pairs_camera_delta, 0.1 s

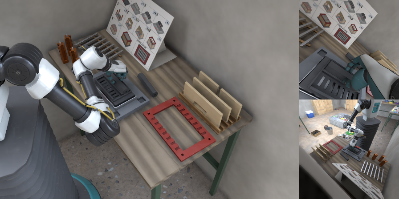R -150 -93 1378, -1 66 75, 79 -46 40, 24, tips 15 26 124, 24 65 125, 6 66 124, -10 40 62, -21 40 56. Base. Camera 1071, 0 -65 -76

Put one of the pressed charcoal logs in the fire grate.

position x=+0 y=-2 z=-2 grip=-1 thumb thumb_x=+0 thumb_y=+0 thumb_z=+0 index index_x=+0 index_y=+0 index_z=+0 middle middle_x=+0 middle_y=+0 middle_z=+0 ring ring_x=+0 ring_y=+0 ring_z=+0 little little_x=+0 little_y=+0 little_z=+0 | base forward=+0 left=+0 turn_left=+0.0
